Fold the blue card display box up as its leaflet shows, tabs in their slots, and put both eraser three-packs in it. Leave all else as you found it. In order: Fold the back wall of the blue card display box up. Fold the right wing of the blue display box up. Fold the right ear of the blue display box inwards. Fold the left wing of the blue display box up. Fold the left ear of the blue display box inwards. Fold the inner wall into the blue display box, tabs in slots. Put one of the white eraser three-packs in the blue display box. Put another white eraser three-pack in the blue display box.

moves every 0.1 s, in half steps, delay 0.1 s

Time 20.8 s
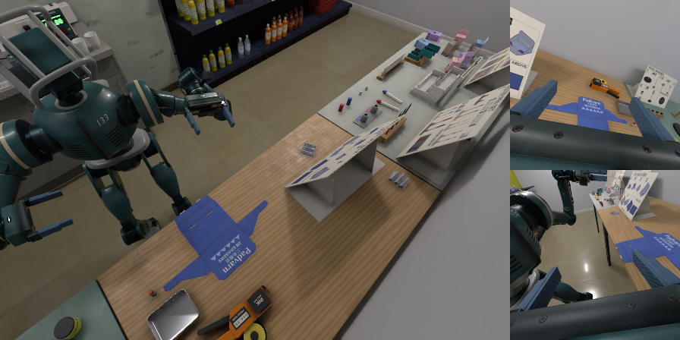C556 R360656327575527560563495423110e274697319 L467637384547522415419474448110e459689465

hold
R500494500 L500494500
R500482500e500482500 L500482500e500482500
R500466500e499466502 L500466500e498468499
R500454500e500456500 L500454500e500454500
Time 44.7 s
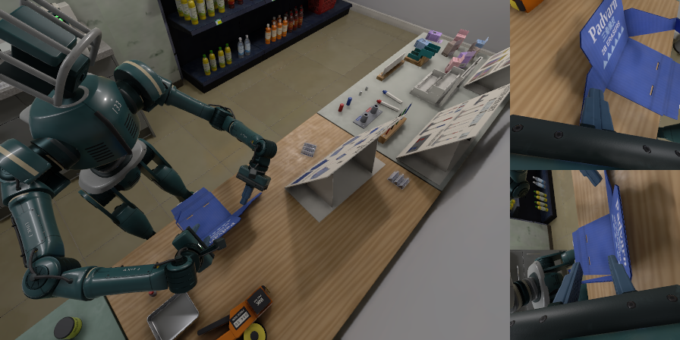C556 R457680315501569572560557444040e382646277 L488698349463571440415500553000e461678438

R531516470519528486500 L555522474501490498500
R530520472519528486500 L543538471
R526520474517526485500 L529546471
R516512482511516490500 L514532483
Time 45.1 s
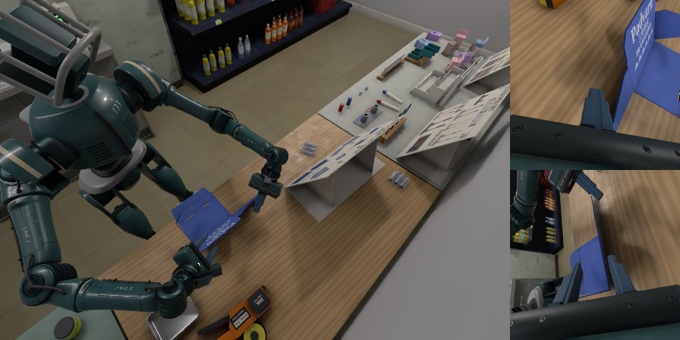C556 R464684308525557578554559440040e376653275 L498704342466571438412499548000e463673429

R506504494
hold
hold
L500502500
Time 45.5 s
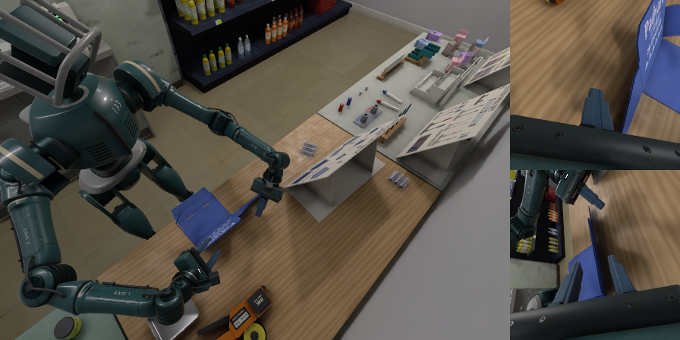C556 R465685306530554579553560440040e374655274 L499706341466571438412500548000e463672425

hold
R497498501
hold
hold
R499500502
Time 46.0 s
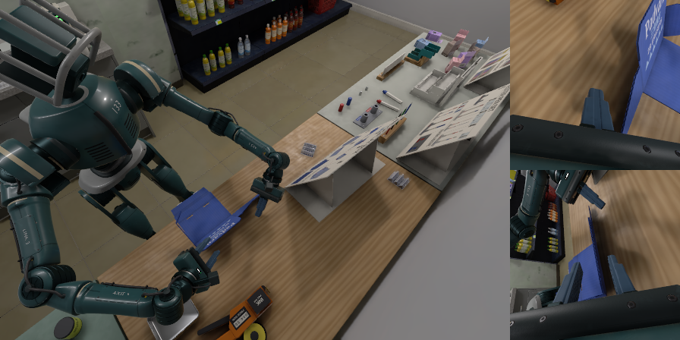C556 R465685306530554579553560440040e374655274 L499706341466571438412500548000e462673425

hold
hold
R498524518502500501494 L487508508
R495546537503498502480 L475518517500502500500
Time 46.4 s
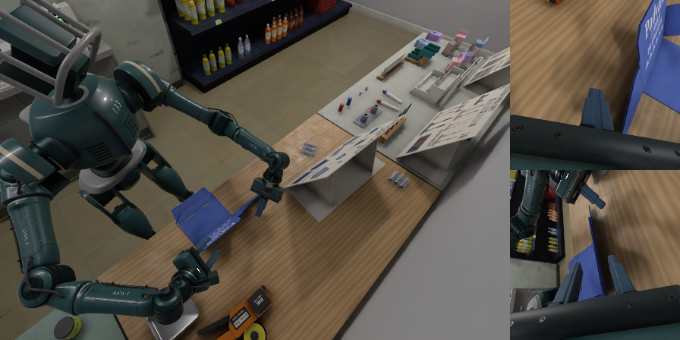C556 R465685307530554579553560440040e374655274 L499707341466571438412500548000e462673425

R491548539 L470522521499504502500
R489540531 L472520520499504502500
R492524516 L482512512
R497508505
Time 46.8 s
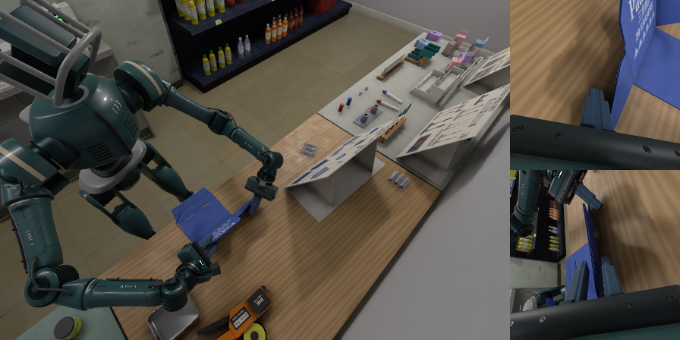C556 R463695315528553580553561441020e372660275 L493711346465571439413500550000e460678432

hold
R500498500500500500480
R500498500
hold
hold
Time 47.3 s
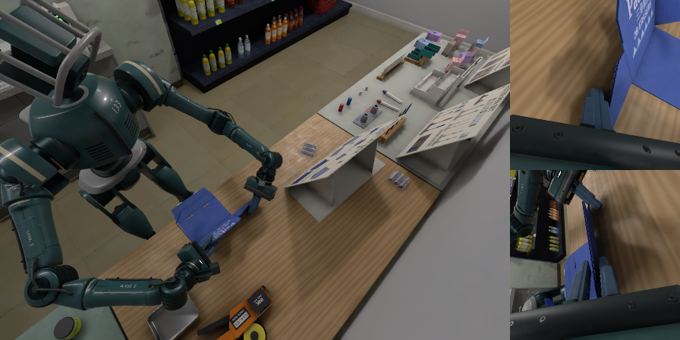C556 R462695315528553580553561441010e372661275 L493711346465571439413500550000e460679433

hold
hold
L499500502
R498498503495500497500 L497500508
R494494506493500493500 L495500518499502497500
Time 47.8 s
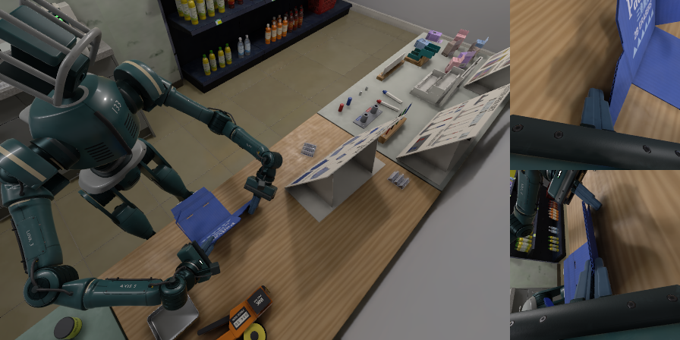C556 R462695315528553580553561441003e372661275 L493711346465571439413500550000e460679433

R495496504 L483496534498512492500
R499498502498500499500 L467488547495520485500
L453480543495526482500e488516552
L444472530496528481500
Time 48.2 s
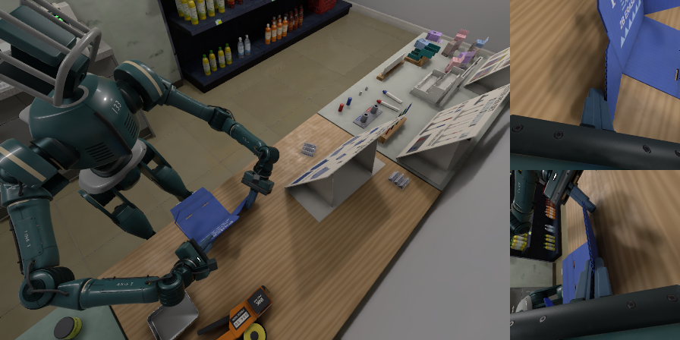C556 R461694316529555578555557439003e370660274 L489709353465572440418507556000e459681441

L441470514496528481500
L438474503495526482500
L439478491493526481500
L441484481493528481500
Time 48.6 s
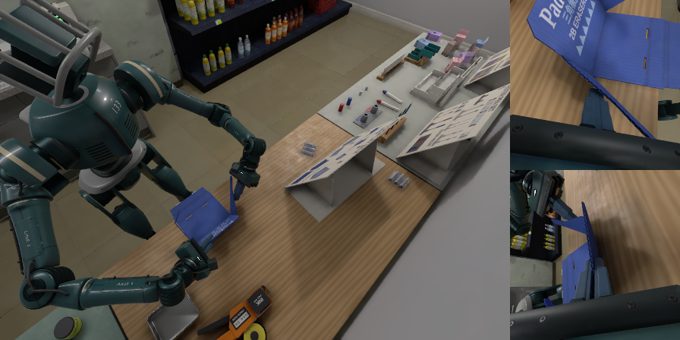C556 R462694316529555578555557439003e370660274 L476703357465575445433520571000e457682448

L446490469496528481500
L451496461496528481500
L459504454493526481500
L466512447493526481500
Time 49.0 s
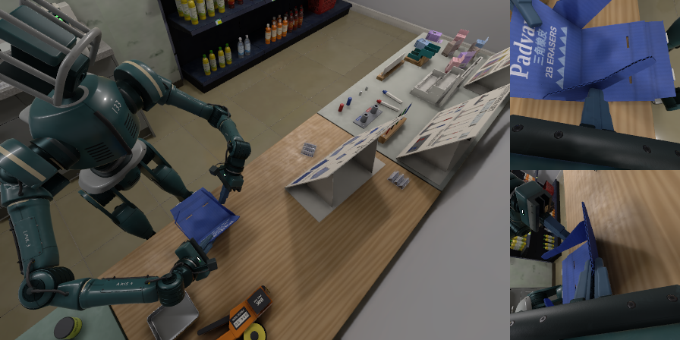C556 R462694316530555578555557439003e370660274 L464701351465579449453532582000e458683444

L476518446496526481500
L486522445496524481500
L497522450496516488500
L503522459
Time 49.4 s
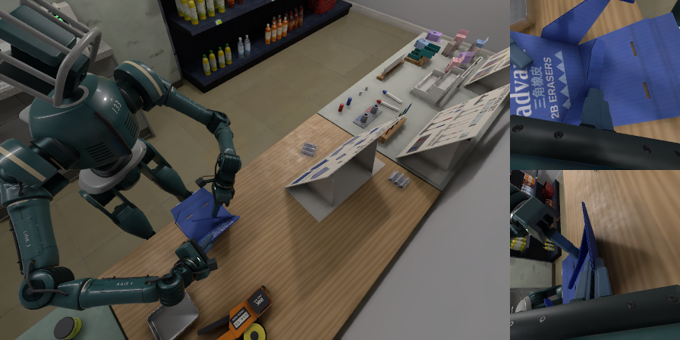C556 R462694316530555578555557439003e370660274 L459705339468582452475541588000e458682434

L503514478498502499500
L503502499501502498500e496504495
L503484535511508498500
L505470570520516499500
